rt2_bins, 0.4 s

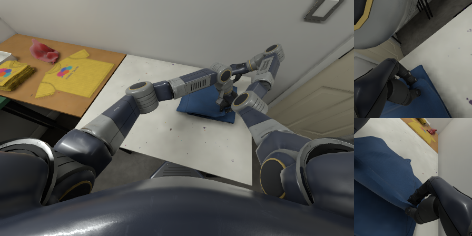R 605 -303 884, 2 8 -100, 26 96 9, 3, tips 16 32 125, 21 51 126, 5 50 126, -13 48 122, -28 49 110. L 414 -251 884, 3 9 -100, 26 96 9, 2, tips 16 -33 125, 21 -51 126, 8 -49 126, -13 -47 122, -28 -49 109. Base. Head 0 63. Camera 98 -2 1424, 45 0 -89, 0 -100 0

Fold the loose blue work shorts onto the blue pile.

0 125 116 118 125 128 128 255 128 128 128 128 128 128 128 128 128 128 128 128 128 128 128 125 117 117 126 129 128 254 128 128 128 128 128 128 128 128 128 128 128 128 128 128 128 128 128 128 128 128
